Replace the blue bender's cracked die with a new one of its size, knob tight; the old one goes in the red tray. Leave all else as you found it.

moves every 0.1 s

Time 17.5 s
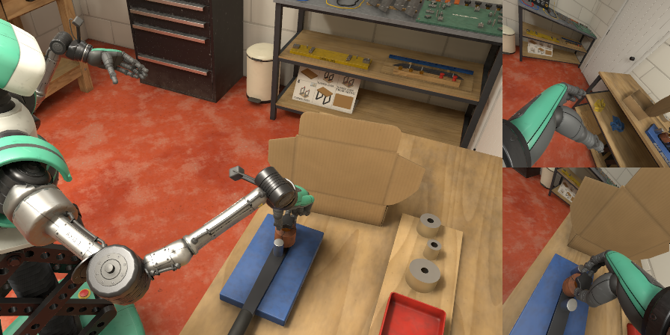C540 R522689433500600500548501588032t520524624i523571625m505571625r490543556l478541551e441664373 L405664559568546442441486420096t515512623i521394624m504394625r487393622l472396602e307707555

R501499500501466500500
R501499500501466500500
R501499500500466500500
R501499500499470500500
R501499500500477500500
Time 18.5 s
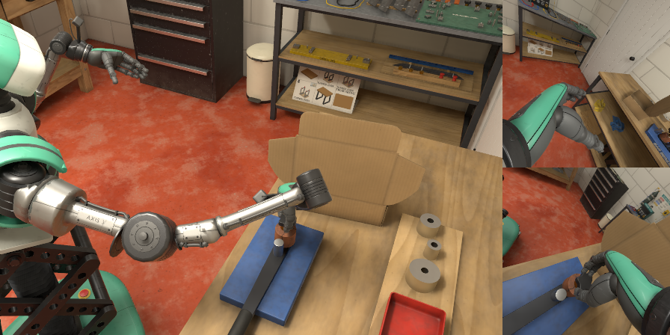C540 R522689433500600500483500598032t521524625i523571625m505571625r490543556l478541551e452661394 L405664559568546442441486420096t515512623i521394624m504394625r487393622l472396602e307707555

R500498501t500512497i499492498m501495498
R500496501
R500495500m500495499
R500495500i499493499
R500496500
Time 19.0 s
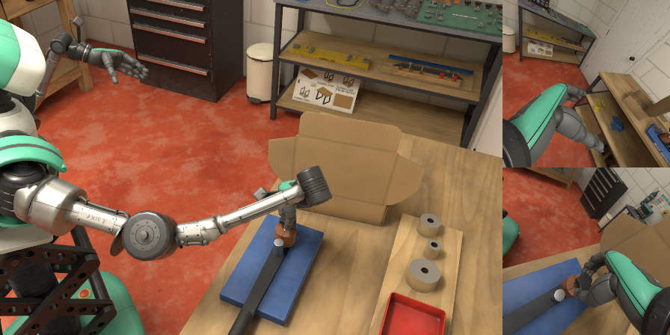C540 R522688433500600500483500598033t520523624i523571625m506571625r490543556l478541551e452661394 L406664559568546442441486420096t515512623i521394624m504394625r487393622l472396602e307707555

hold
hold
R500498499t501515497i499491498m500494498
R503492497500504499500t501517496i499490498m500493498
R507487494500509499500t501518496m500492498
R513489489500518500500
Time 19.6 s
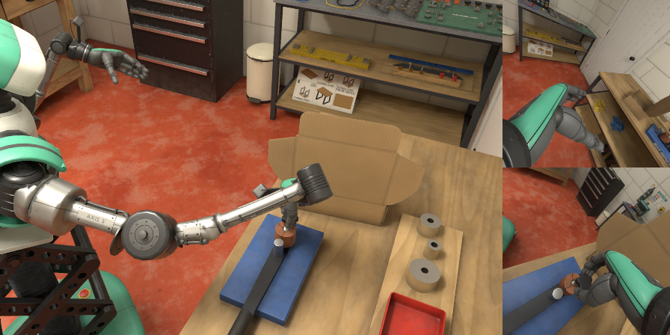C540 R524685432500600500489500599031t521524624i523570625m505571625r490543556l478541551e452659394 L406664559568546442441486420096t515512623i521394624m504394625r487393622l472396602e307707555

R520496484500526500500
R523500481500530500500
R524500480500532499500
R524499481500532499500
R524499481500532499500e495498489
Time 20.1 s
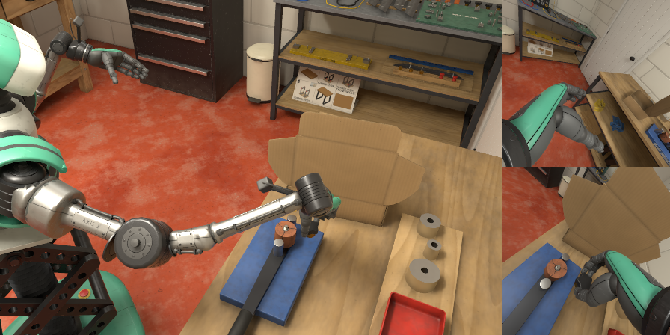C540 R535684422500600500542500591031t521524624i523570626m505571625r490543556l478541551e450659388 L406664559568546442441486420096t515512623i521394624m504394625r487393622l472396602e307707555

R524501481500532499500e496497490
R524503481500531499500
R523512481499531500500
R522522482499529500500
R516537488500520499500
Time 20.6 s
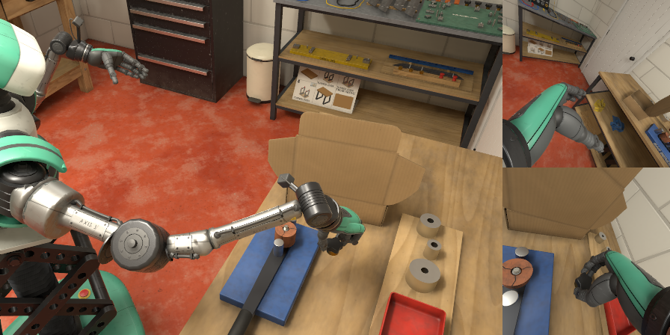C540 R548689412499600500584501554031t521524624i523570626m505571625r490543556l478541551e449659386 L406664559568546442441486420096t515512623i521394624m504394625r487393622l472396602e307707555

R508547494500511499500
R502547497
R500539499t500512497i499492498m500494498
R499527500t500504499i500497499m500498499
R499517500t500499500i500501500m500501500
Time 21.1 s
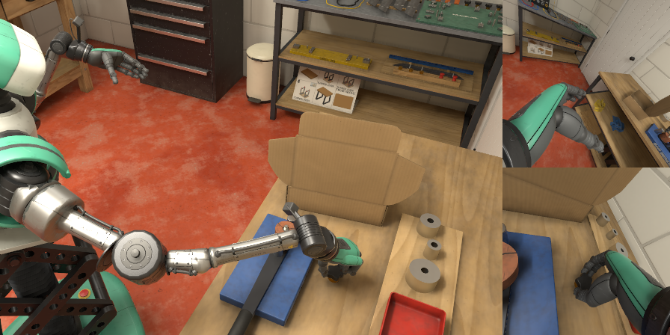C540 R550710411500600500589500546032t521524625i523570625m505571625r490543556l478541551e447667386 L406664559568546442441486420096t515512623i521394624m504394625r487393622l472396602e307707555

R500508500t500499500i500502500m500502500
Rt500499500i500502500m500502500
Rt500498500i500503500m500503500
Rt499494500i500505500m500505500r500499501l500499501
R500498500t497491500i500507500m500507500r500499502l501498503
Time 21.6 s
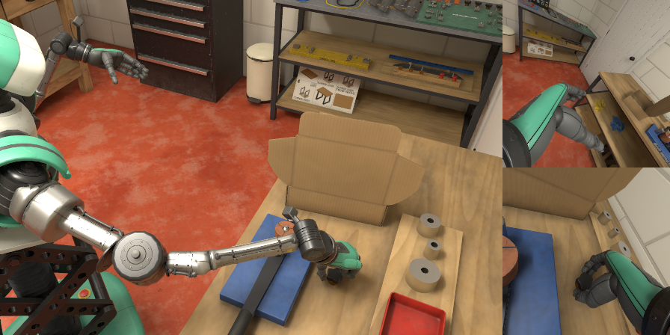C540 R550712411500600500589500546038t521521625i523574625m505574625r490543556l478541551e447668386 L406664559568546442441486420096t515512623i521394624m504394625r487393622l472396602e307707555

R499488500t496493500m501505500r500498506l500498505
R500476500t496496500r500499504
R500464500t497499500r500497504l500500502
R499457500r500499505l500501503
R496454503500501499500
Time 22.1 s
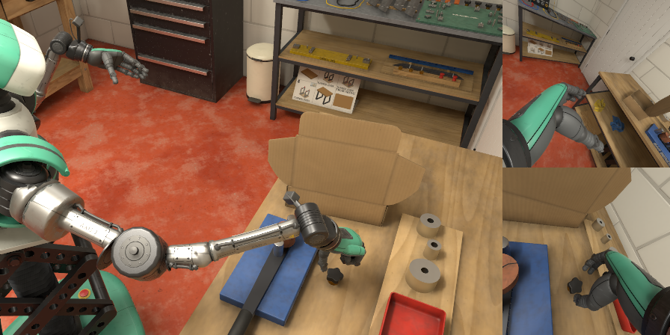C540 R550698411500600500589500546051t516513625i524580625m506580625r490539563l478539556e448663386 L406664559568546442441486420096t515512623i521394624m504394625r487393622l472396602e307707555

R490455506500502498500t499498500i500503500m500502500e497486488
R478462513501504496500t499492500i500508500m500508500l501500501
R467471521501506494500t499491500i500509500m500509500r500500501
R458485528502507493500
R454494531502507493500l500499501
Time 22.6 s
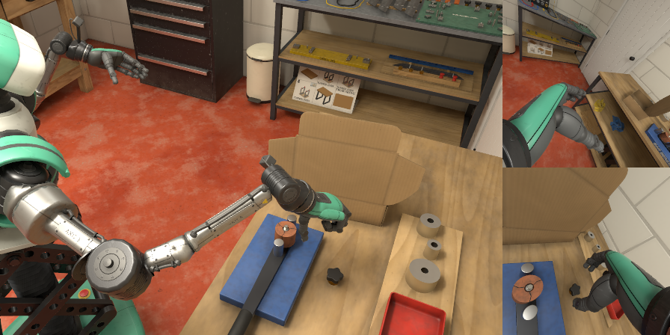C540 R537680419510600501592491538068t515505625i524589625m506589626r490540566l479540559e440659371 L406664559568546442441486420096t515512623i521394624m504394625r487393622l472396602e307707555

R454499530502507493500
R459500528502506493500
R468500522502504495500
R479500515502503497500
R490500507
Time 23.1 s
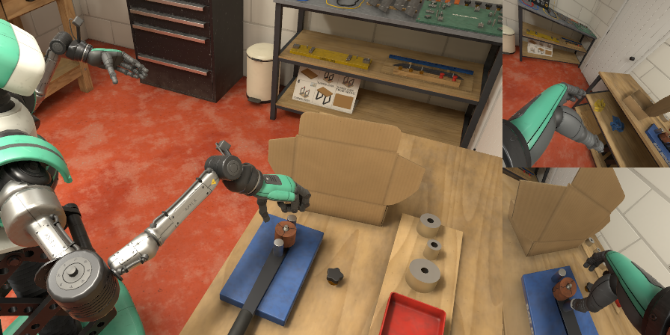C540 R519680432521598502594479528070t515504625i524589625m506589625r490540566l478539559e430654361 L405664559568546442441486420096t515512623i521394624m504394625r487393622l472396602e307707555

hold
hold
hold
hold
hold
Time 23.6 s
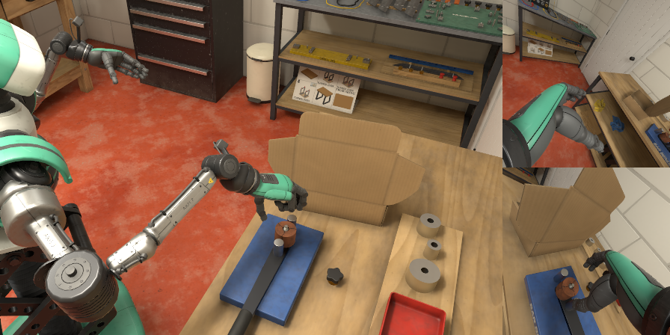C540 R518680432521598503594479528070t515504625i524589625m506589625r490540566l478539559e430654360 L406664559568546442441486420096t515512623i521394624m504394625r487393622l472396602e307707555

R503507500500500504500t500501500i500499500m500499500
R506515501499500508500t501508500i500495500m500495499r500500498l501500499
R510523501498500512500t500502500i500499500m500499500r500501500l501500500
R511527501498500514500t501509500i500495500m500495500r500501498l500500499
R509530502499500510500t500499500i500499500m500499500r500500501l500500501
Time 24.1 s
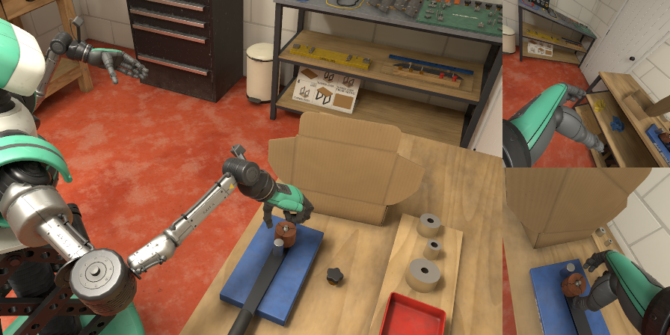C540 R522690433503600500596497528059t515511625i524585625m506585625r490541565l479539559e436660367 L406664559568546442441486420096t515512623i521394624m504394625r487393622l472396602e307707555

R505529501499500505500t500501500i500498500m500498500
R502525500t500503500i500495500m500495500
R501520500t500503500
R501511501t500503500i500495500m500495500
Rt500503500i500495500m500495500
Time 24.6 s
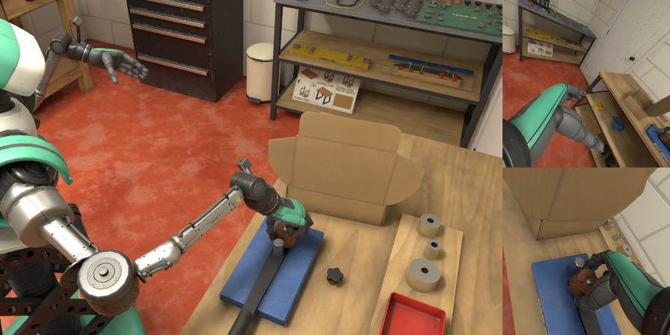C540 R523701433500600500596500528052t515512625i523579625m506579625r490540566l479539560e437663369 L406664559568546442441486420096t515512623i521394624m504394625r487393622l472396602e307707555

Ri500495500m500495500
Rt500499500i500495500m500495500
Ri500495500m500495500
Ri500495500m500495500
Rt500508499m500497499
Rt501526495i499489497m500490496r500500497l500500498
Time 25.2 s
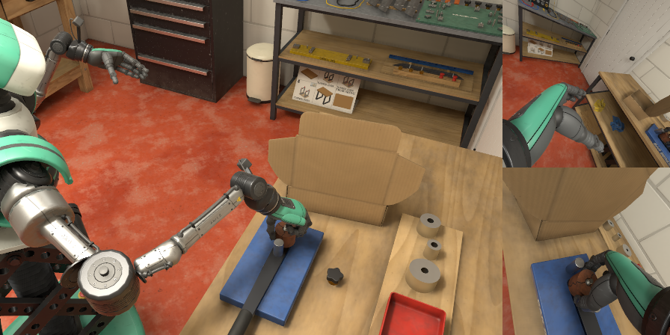C540 R523701433500600500596500528045t515513625i524573626m506573625r490540566l479539560e437663369 L406664559568546442441486420096t515512623i521394624m504394625r487393622l472396602e307707555

R499500499t503542488i498482495m499483493l501500497
Rt504545485i498479493m499480492r500500497
Rt504545484i497476493m499477492r500500497l501501497
Rt504545484r500500497
Rt503538488i497480494m500480493r500500497l500500498
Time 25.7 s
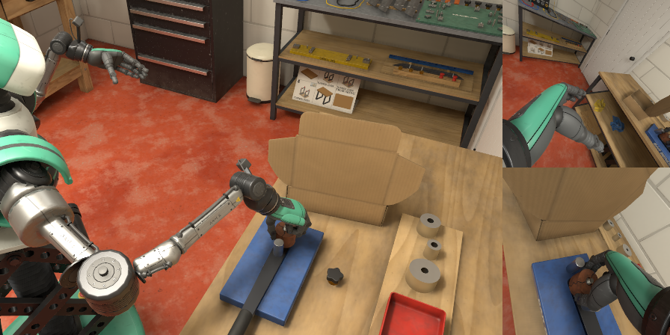C540 R523701433500600500596500528041t515516624i524571625m505572625r490540562l479540555e437663369 L406664559568546442441486420096t515512623i521394624m504394625r487393622l472396602e307707555

Rt503535490i498482495m500482494r500500497l500500498
R500497500t502533491i498483495m500483494l500500498
R500493500r500501497l500501498
R500485500t502535490i498482495m500482494l500501498e501495500
R500476500t503540487i497480494m500480492e502494501
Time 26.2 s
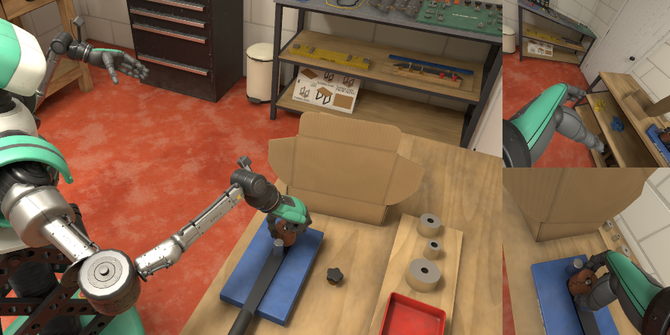C540 R523698433500600499596500528041t516515624i524571625m506572625r490541557l479541552e437662369 L406664559568546442441486420096t515512623i521394624m504394625r487393622l472396602e307707555

R500470499t503544485i497478493m500478491r499501499l500501499e503494502
R500465499t504546484i497477493m499477491l500501499
R502466494500499500500r499501499
R504469485500495500500t504545483r500501499
R507479472500491500500
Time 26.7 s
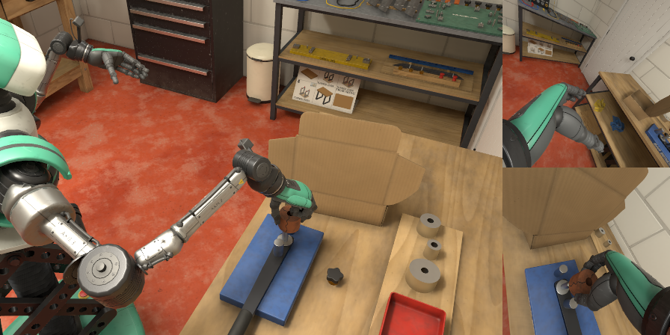C540 R524683429500600500595500533041t515516624i524571625m505572625r490542556l478542551e439659370 L406664559568546442441486420096t515512623i521394624m504394625r487393622l472396602e307707555

R510489459500488500500
R512496451500486500500
R512498449500485500500
R512497451500485500500
R512497453500485500500
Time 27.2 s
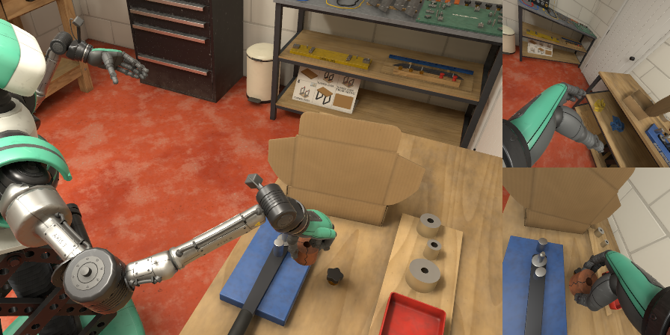C540 R531681403500600500583500556040t515516624i524571625m505572626r490542556l478542551e435657365 L406664558568546442441486420096t515512623i521394624m504394625r487393622l472396602e307707555

R511497458500486500500
R509497464500489500500
R506497473499491500500
R504497481499494499500
R502497489499496499500
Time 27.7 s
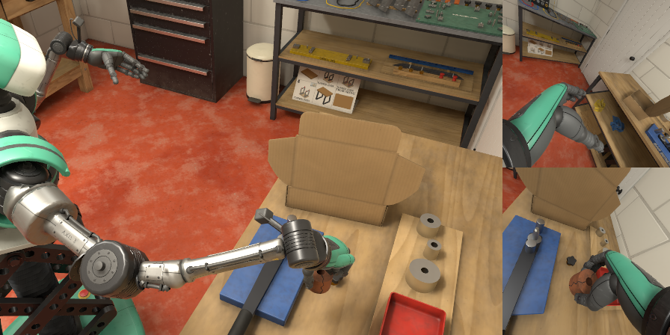C540 R536682387500600500572499569040t515516624i524571625m505572626r490542556l478542551e440657371 L406664559568546442441486420096t515512623i521394624m504394625r487393622l472396602e307707555

R500497495
hold
hold
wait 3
R498496501t503545484i496476492m500477490r500501500
hold
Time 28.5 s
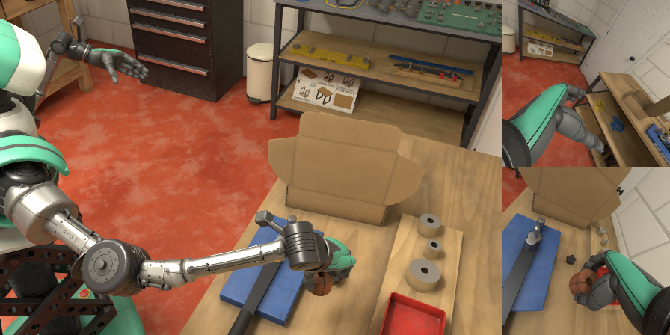C540 R536681387500600500571500570040t515516624i524571625m505572625r490542556l478542551e441657372 L406664559568546442441486420096t515512623i521394624m504394625r487393622l472396602e307707555

hold
hold
B501500500
B503501498
B507502496
B511503493
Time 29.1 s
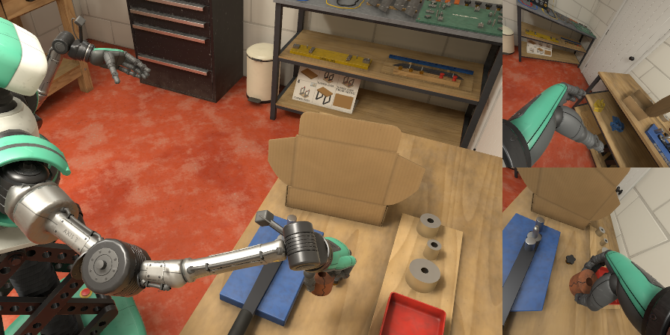C540 R536681387500600500572500569041t515516624i523572625m505572625r490543556l478542551e441657372 L408664559567546442441486421096t515512623i521394624m504394625r487393622l472396602e309707556

B515504491
B519505489
B522506488
B525506486
B528507484
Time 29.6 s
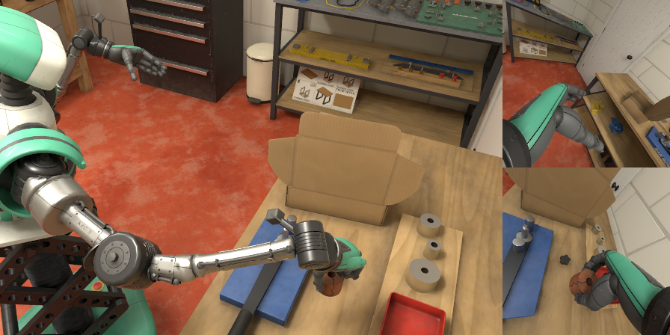C540 R541681386500600500575500566041t515516624i523572625m505572625r490543556l478542551e445657376 L421664565564546439437486423096t515512623i521394624m504394625r487393622l472396602e321707565

B531508482
B534509480
B536509478
B538509477
B540510477
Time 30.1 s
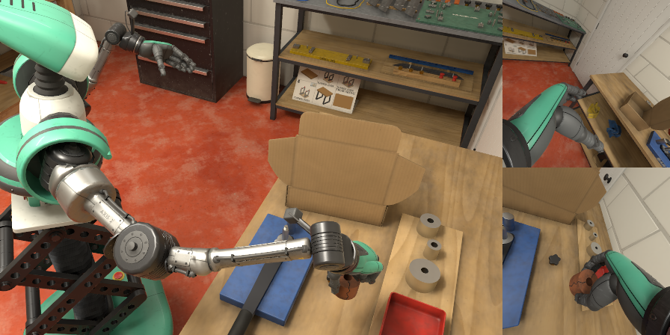C540 R549681384500600500580500560041t515516624i523572625m505572625r490543556l478542551e453657381 L443664572559546434431486429096t515512623i521394624m504394625r487393622l472396602e343707579

B542510476
B544510475
B545511474
B545512473
B546511473
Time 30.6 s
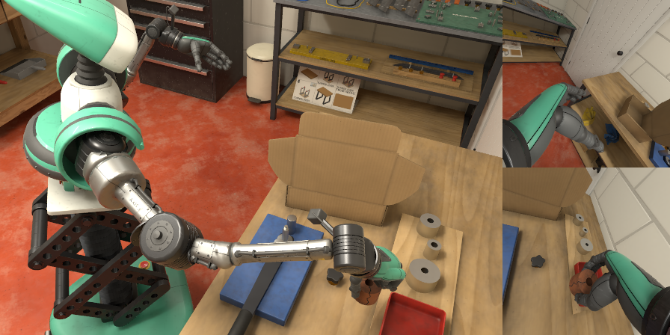C540 R560681381500600500586500552041t515516624i523572625m505572625r490543556l478542551e463657388 L472664578553546428425486436096t515512623i521394624m504394625r487393622l472396602e372707595

B546511473
B545511474
Rt502545483i498476492 B545511474
B544511474
B543511475
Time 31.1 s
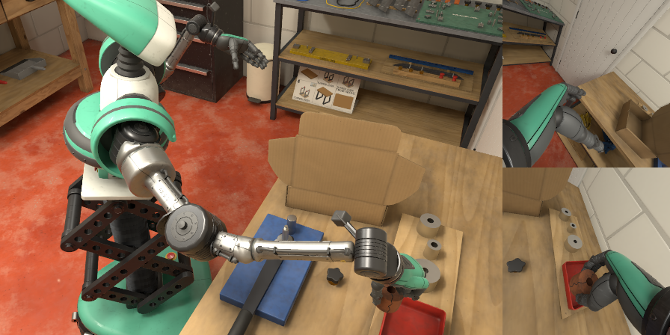C540 R569681378500600500590500544040t513516624i524571625m505572626r490543556l478542551e474657393 L499664582546546424419486443096t515512623i521394624m504394625r487393622l472396602e404707609

B542510476
B540509477
B537509478
Rt506545484m500476490 B535509479
B533508481
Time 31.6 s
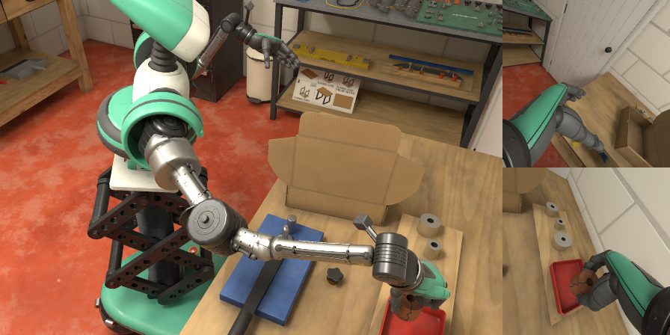C540 R577681373500600500594500535040t512516624i524571625m506572626r490543556l478542551e484657397 L527664582539546420414486450096t515512623i521394624m504394625r487393622l472396602e433707618

B530508482
B527507484
B524506486
B521505488
Rt507545484 B517505490
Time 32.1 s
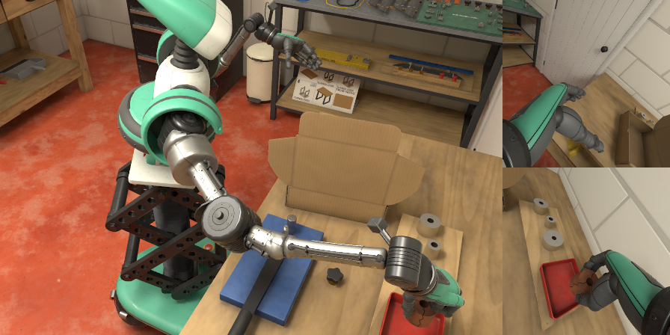C540 R582681370500600500595500530040t513516624i524571625m506572626r490543556l478542551e490657399 L544664582534546418412486455096t515512623i521394624m504394625r487393622l472396602e452707622

B513504492
B509502495
B506501497
hold
hold
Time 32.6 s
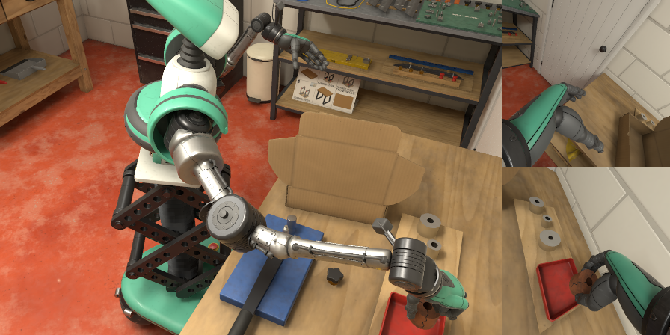C540 R584681369500600500596500529041t514516624i524571625m506572625r490543556l478542551e493657400 L548664581533546417411486456096t515512623i521394624m504394625r487393622l472396602e459707624

hold
hold
hold
R500499501
R500507503
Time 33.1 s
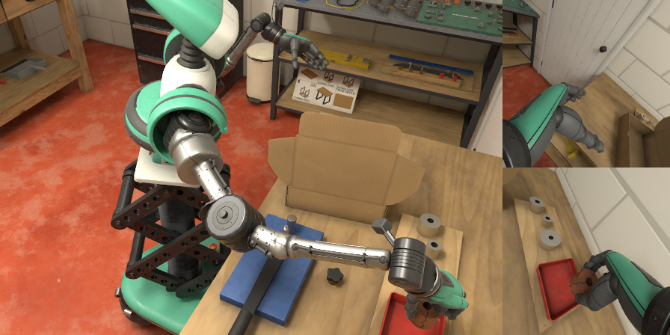C540 R584682369500600500596500529041t514516624i524571625m506572625r490543556l478542551e493657400 L548664582533546417411486456096t515512623i521394624m504394625r487393622l472396602e459707624

R501516505
R501526508
R502532509
R502534508
R501532506
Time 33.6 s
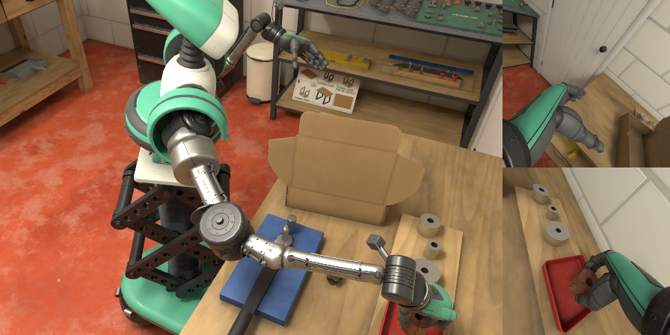C540 R585698373500600499596500529041t514516624i524571625m506572625r490543556l478542551e488661399 L548664582533546417411486456096t515512623i521394624m504394625r487393622l472396602e459707624

R500528504
R499524502t504535491i497482495m500482493
R499517500t501512498i499494499m500494498
R499510500t500499500i500501500m500501500
R499503500i500501500
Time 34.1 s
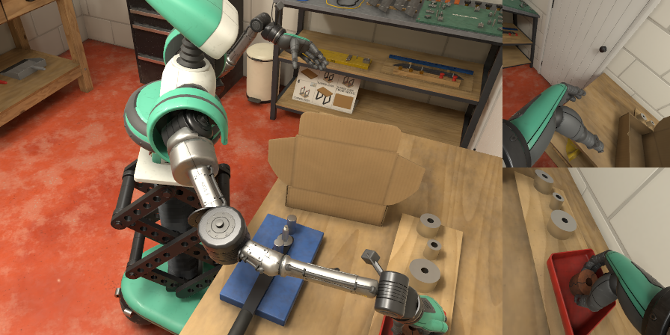C540 R585708374501600499596500529044t515513624i524572626m506573625r490543556l478542551e487664399 L547664582533546417411486456096t515512623i521394624m504394625r487393622l472396602e459707624

Rt500499500i500502500m500502500
R500502500t500499500i500502500m500502500
Rt500496500i500506500m500506500r500499501l500499501
Rt500493500i500510500m500510500r500498504
Rt500495500i500509500l501498505
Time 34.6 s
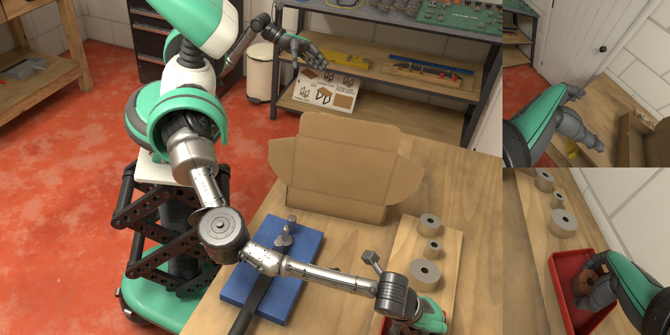C540 R585709374500600499596500529058t515508625i524581626m506582626r490541558l478541552e487664399 L548664582533546417411486456096t515512623i521394624m504394625r487393622l472396602e459707624

Rt500499500r500499507l501499504
R500498500m501501500l501498504
R500489500t501502500r500500504l500499504
R500477500r500500502l500500504
R501465502t500501500r500500502l500500502
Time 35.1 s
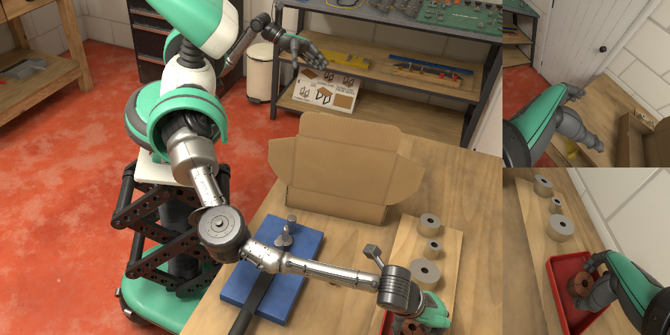C540 R585703374500600499596500529060t515509625i524584626m507584626r490541565l479539559e487663398 L548664582533546417411486456096t515512623i521394624m504394625r487393622l472396602e459707624

R503459506500498500500t500497500i500503500m500503500l500500501
R508464519500494500500t500496500i500505500m500505500
R515474533500490500500t500496500
R520486543500487500500
R522495548500485500500e522501510
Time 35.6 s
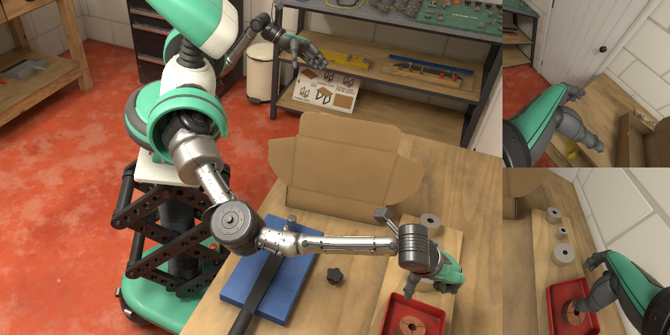C540 R592689389501600499590500544069t515505625i524589626m507589625r490541566l478539559e494662401 L547664582533546417411486456096t515512623i521394624m504394625r487393622l472396602e459707624

R523499549500485501500
R522498549501485500500
R522498550501485500500
R522499550500485500500
R523499550500485500500
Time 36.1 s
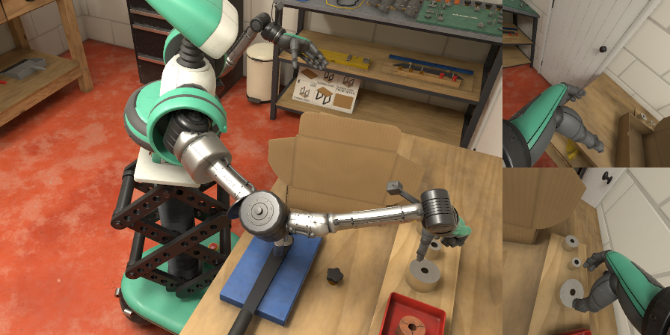C540 R603688416500600500574500567069t515505625i524589626m507589625r490541566l478539559e508663411 L548664582533546417411486456096t515512623i521394624m504394625r487393622l472396602e459707624

R523499549500485500500
R522498549500485500500
R522498549500485500500
R521498546500486500500
R519499541500488500500
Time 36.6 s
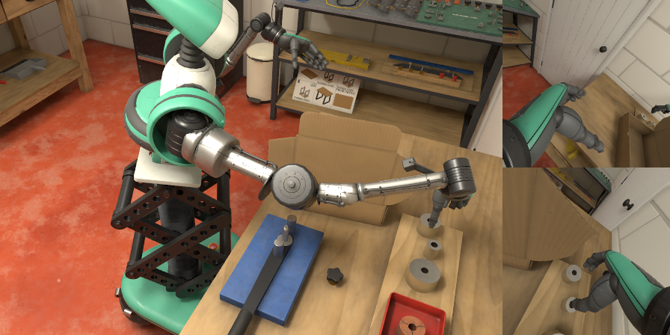C540 R615688442499600500553500585069t515505625i524589626m507589625r490541566l478539559e524659429 L548664582533546417411486456096t515512623i521394624m504394625r487393622l472396602e459707624

R514499531500491499500
R510499520500494499500
R505499509500497500500
hold
hold
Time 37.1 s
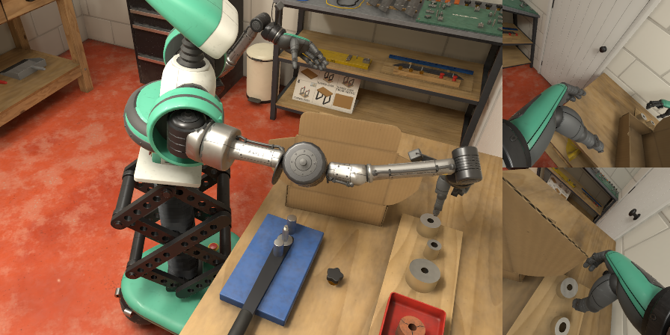C540 R618688450499600500546500589069t515505625i524589626m507589625r490541566l478539559e530652440 L548664582533546417411486456096t515512623i521394624m504394625r487393622l472396602e459707624

R500500500
hold
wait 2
R500500499
hold
hold
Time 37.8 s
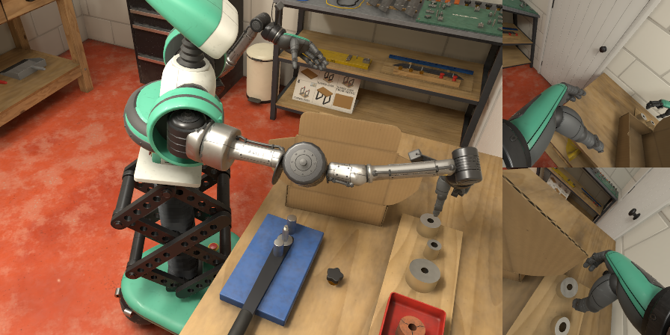C540 R618688450500600500546500589069t515505625i524589626m507589625r490541566l478539559e530652440 L548664582533546417411486456096t515512623i521394624m504394625r487393622l472396602e459707624

hold
R499510500t500502500m500499500
R498521499t500508500i499497500m500496499r500500499l501501499
R498529499t500501500i499500500m500499500r500499500l501500500
R499532500t501512499i499493500m500494499r500500499l500500499
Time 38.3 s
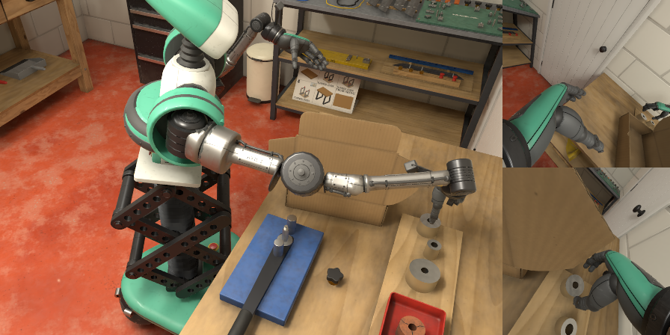C540 R618697449500600500546501589063t515509625i523588626m507587625r490540566l479539559e529658438 L548664582533546417411486456096t515512623i521394624m504394625r487393622l472396602e459707624

R499531501501499499500t500499500i500498500m500499501r500500501l500500501
R500526501t500501500m500498500
R500521501500500500500t499502500i501496500m500495500
R500517502t500504500m500495500
R500510501t500504500m500495500
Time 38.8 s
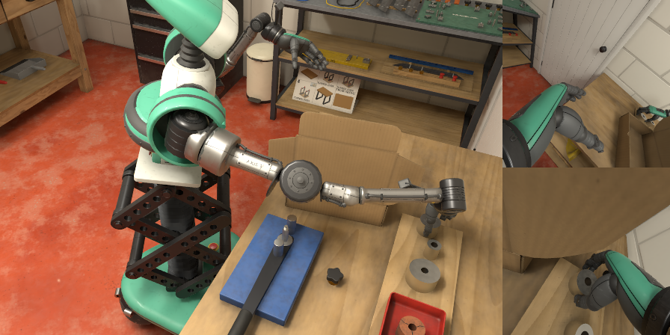C540 R618710450500600500546500589052t515513624i524581626m507580625r490540566l479539560e528664439 L548664582533546417411486456096t515512623i521394624m504394625r487393622l472396602e459707624

Rt500498500i500495500m500495500
Rt500498500i500495500m500495500
Ri500495500m500495500
Ri500494500m500495500
Ri500494500m500498500
